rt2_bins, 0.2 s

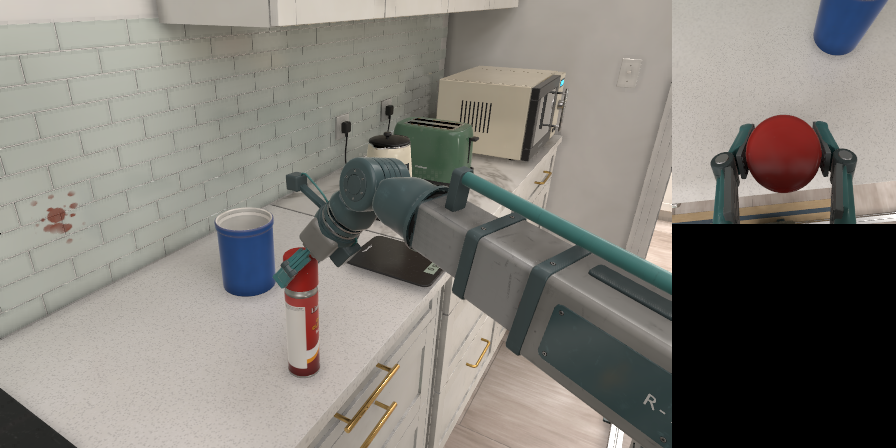R -172 -672 195, -5 -63 -78, -100 9 0, 55. Base. Camera 376 -254 595, -77 -48 -42, -53 85 0

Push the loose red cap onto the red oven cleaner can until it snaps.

0 128 128 124 128 128 128 144 128 128 128
